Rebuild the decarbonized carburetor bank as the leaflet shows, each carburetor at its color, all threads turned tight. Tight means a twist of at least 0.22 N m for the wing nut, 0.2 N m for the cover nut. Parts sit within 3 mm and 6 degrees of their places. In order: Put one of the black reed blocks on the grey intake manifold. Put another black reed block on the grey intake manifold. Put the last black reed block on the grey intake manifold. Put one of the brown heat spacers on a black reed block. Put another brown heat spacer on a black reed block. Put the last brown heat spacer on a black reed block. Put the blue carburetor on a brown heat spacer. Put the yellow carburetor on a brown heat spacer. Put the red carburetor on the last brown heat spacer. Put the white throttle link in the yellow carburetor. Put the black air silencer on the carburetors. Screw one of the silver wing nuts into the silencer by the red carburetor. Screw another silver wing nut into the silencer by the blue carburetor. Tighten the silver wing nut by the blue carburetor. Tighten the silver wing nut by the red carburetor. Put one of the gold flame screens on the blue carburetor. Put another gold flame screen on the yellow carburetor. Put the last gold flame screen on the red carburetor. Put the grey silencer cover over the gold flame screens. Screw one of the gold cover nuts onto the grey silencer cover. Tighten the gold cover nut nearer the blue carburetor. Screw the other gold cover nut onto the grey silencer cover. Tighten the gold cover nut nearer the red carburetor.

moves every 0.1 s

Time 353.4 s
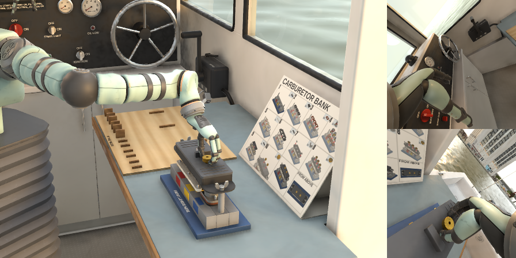C523 R508655578500600500555500416034t512515604i519562605m504562605e432600559 L333599795500600500437500423081t513510603i518411604m503411605e251580756

hold
hold
Re499508499
Re499515499
R499497500t500499500i500501500m500502500e500517501
R499487501e498508499
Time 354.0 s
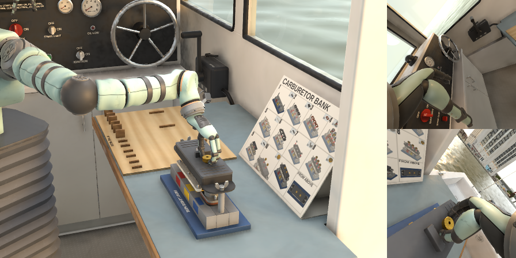C523 R509654578500600500555500416034t513516604i518563605m504562605e431606559 L333599795500600500437500423081t513510603i518411604m503411605e251580756

R498477504500499500500e501495500
R494476517500493500500e502492500
R490481533500487500500e502493502
R489491542500484500500e505495504
R489500546500483500500e508498506
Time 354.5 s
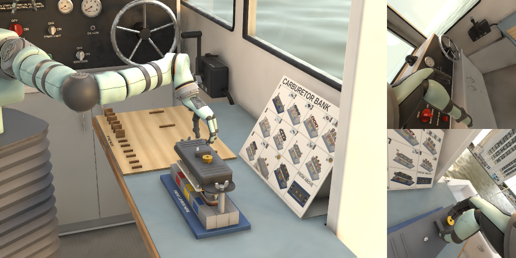C523 R506645591500600500568500427036t512515604i518564605m504564605e432603559 L333599795500600500437500423081t513510603i518411604m503411605e251580756

R488506548500482500500
R488508548500482501500
R488508547501482501500
R488508548501482500500
R488511547501482500500
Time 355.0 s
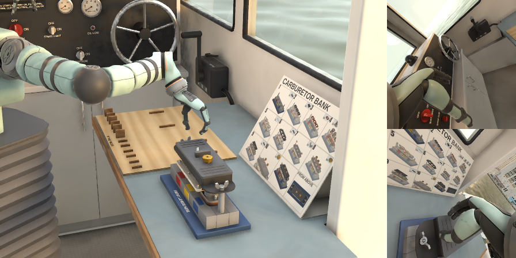C523 R500650617500600499589499454036t512515604i518564605m504564605e439599565 L333599795500600500437500423081t513510603i518411604m503411605e251580756

R488515547501482500500
R489521544501482500500e516501519
R490526541501483501500e514521517 Le501499500
R490529541501484501500e512538517
R490530541502484500500e509545519
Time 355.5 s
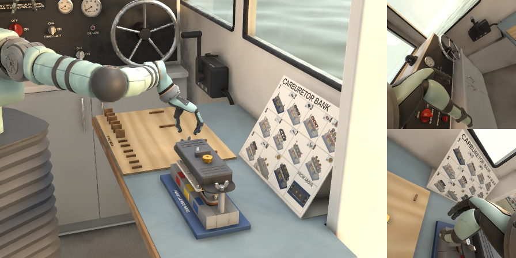C523 R495663641500600499599500484036t512515604i518564605m504564605e447606576 L333599795500600500437500423081t513510603i518411604m503411605e251580756

R490529541502485500500e506544520
R489528539501485500500e504541523
R490526534500486500500
R492522528501489500500
R495518520501493500500
